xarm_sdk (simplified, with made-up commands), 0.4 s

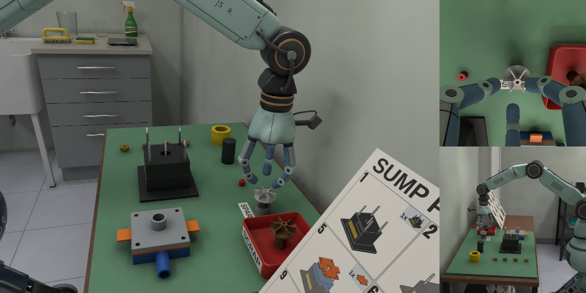R 586 -103 96, 0 0 -100, -49 -87 0, 34, tips 0 -25 146, 22 13 147, -21 13 146. Base. Camera 331 -611 435, 26 86 -45, 96 -26 6
arm.set_servo_cartesian([586.1, -102.6, 96.2, -179.8, 0.2, -29.3])
arm.set_gripper_position(206)
arm.move_thumb(0.0, -25.4, 146.4)
arm.move_index(21.9, 12.9, 146.6)
arm.move_middle(-21.4, 12.7, 146.5)
base.move(0.0, 0.0, 0.0)

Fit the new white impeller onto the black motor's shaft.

arm.set_servo_cartesian([587.7, -110.6, 77.1, -179.8, 0.2, -29.8])
arm.set_gripper_position(148)
arm.move_thumb(0.0, -20.3, 146.4)
arm.move_index(18.0, 9.9, 146.6)
arm.move_middle(-17.4, 9.7, 146.5)
